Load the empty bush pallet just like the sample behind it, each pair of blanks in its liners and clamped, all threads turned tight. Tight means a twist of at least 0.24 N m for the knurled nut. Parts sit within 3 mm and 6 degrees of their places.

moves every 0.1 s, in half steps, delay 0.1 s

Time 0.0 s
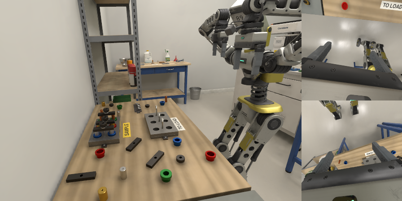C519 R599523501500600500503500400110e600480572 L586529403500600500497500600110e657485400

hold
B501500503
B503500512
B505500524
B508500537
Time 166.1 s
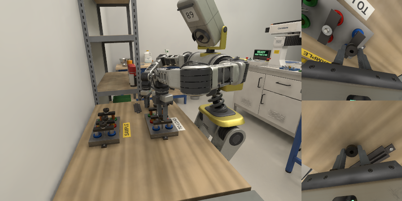C519 R488610526500600500465500406033e521534587 L510590435500600500545500411033e530527366

L500500500500612500500
L500500500500612500500e500496500
L500500500500614500500
L500500500500614500500
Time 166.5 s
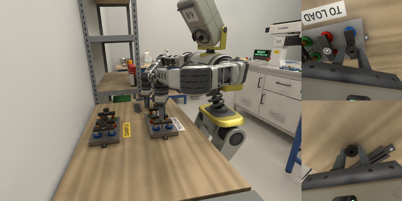C519 R488610526500600500465500406033e521535587 L510590435500600500465500406033e530527366

L500500500500606500500
L500500500500566500500
L500500500500524500500
hold
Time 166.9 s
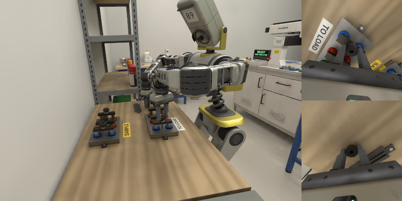C519 R488610526500600500465500406033e521535587 L510590435500600500418500443033e530528366

hold
L500500500500454500510e501490498
L500500500500408500509
L500500500500388500500
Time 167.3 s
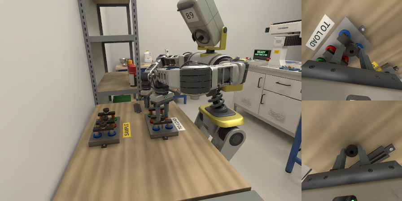C519 R488610526500600500465500406033e521535587 L510590435500600500432500427043e530527366

L500500500500388500500
L500500500500388500500
L500500500500386500500e501496498
L500500500498386500500
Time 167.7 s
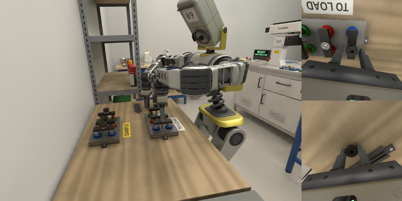C519 R488610526500600500465500406033e521535587 L510590435500600500508500400042e530528366

L500500500498388500500
L500500500500388500500
L500500500500386500500e501494498
L500500500500386500500
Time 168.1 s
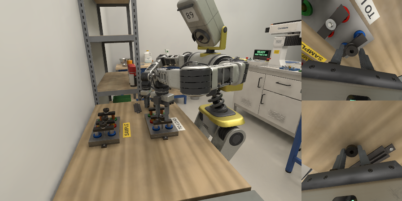C519 R488610526500600500465500406033e521535587 L510590435500600500579500439042e530527366

L500500500500388500500
L500500500500388500500
L500500500500388500500
L500500500500386500500e500494500
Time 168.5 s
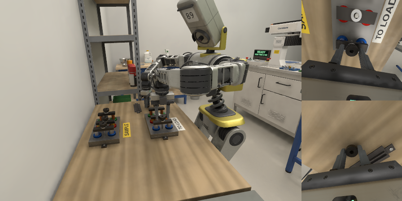C519 R488610526500600500465500406033e521535587 L510590435500600500598500518042e530527366

L500500500500386500500
L500500500500388500500
L500500500500388500500
L500500500500386500500e500496500
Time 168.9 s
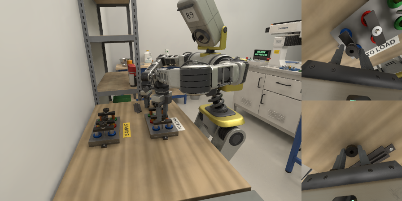C519 R488610526500600500465500406033e521535587 L510590435500600500553500585042e530527366

L500500500500386500500
L500500500500388500500
L500500500500402500460
L500500500500480500460
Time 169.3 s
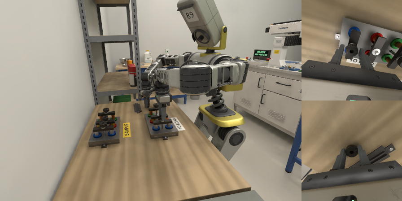C519 R488610526500600500465500406033e521535587 L510590435500600500474500596042e530527366

L500500500500564500467e501492498
L500500500500604500500
L500500500500612500500
L500500500500614500500
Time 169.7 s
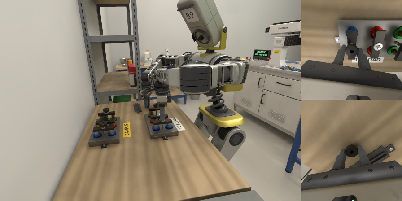C519 R488610526500600500465500406033e521535587 L510590435500600500516500599033e530526366

L500500500500614500500
L500500500500614500500e500500500
L500500500500614500500
L500500500500612500500
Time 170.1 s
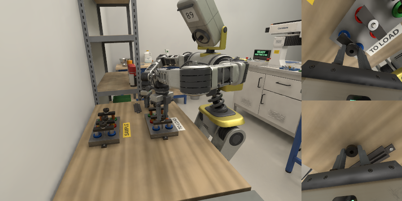C519 R488610526500600500465500406033e521535587 L510590435500600500584500554033e530527366

L500500500500612500500e501496498
L500500500500614500500
L500500500500614500500
L500500500500612500500
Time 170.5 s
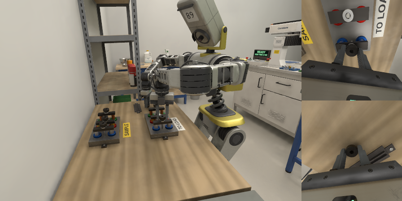C519 R488610526500600500465500406033e521535587 L510590435500600500596500474033e530527366

L500500500500612500500e501498498
L500500500500614500500
L500500500500614500500
L500500500500614500500
